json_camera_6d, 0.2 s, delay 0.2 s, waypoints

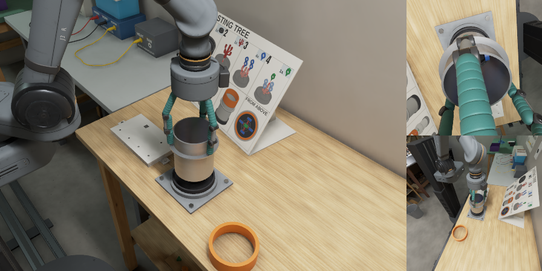R -21 5 849, -2 76 65, -33 61 -72, 98. Base. Camera 1575, 1 -75 -66
{"arm": {"position": [-0.021, 0.005, 0.849], "rotation": [0.942, 0.236, -0.238, -0.335, 0.610, -0.718], "gripper": 0.098}, "base": [0.000, 0.000, 0.000]}

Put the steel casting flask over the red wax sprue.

{"arm": {"position": [-0.023, 0.024, 0.866], "rotation": [0.942, 0.233, -0.241, -0.334, 0.613, -0.715], "gripper": 0.089}, "base": [0.000, 0.001, 0.000]}
